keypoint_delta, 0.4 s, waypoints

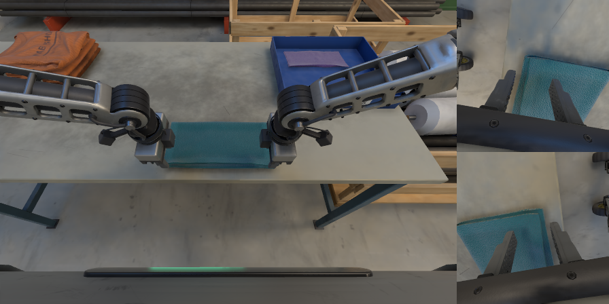R 119 448 278, 0 99 14, 0 14 -99, 48. L -172 448 279, 0 99 14, 0 -14 99, 48. Base. Head 0 57. Camera 1336, 0 84 54, 100 0 0

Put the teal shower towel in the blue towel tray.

R500538503499500500499500500 L500538504500500500500500500 B500500500 E500500
